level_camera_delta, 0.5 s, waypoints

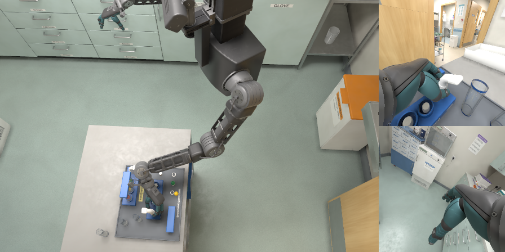R -458 1228 1162, -5 100 -4, -99 -5 14, 96, tips 15 -12 123, 21 106 124, 4 106 125, -13 107 122. L -233 1500 236, -23 79 -57, -87 10 49, 15, tips 21 -31 124, 24 -61 125, 6 -62 123, -10 -43 56. Camera 1570, -3 91 42, 100 3 0

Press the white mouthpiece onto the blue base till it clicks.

R501500502500500500500 L504521507502508491485t498471488i498516494m499513495r500500500
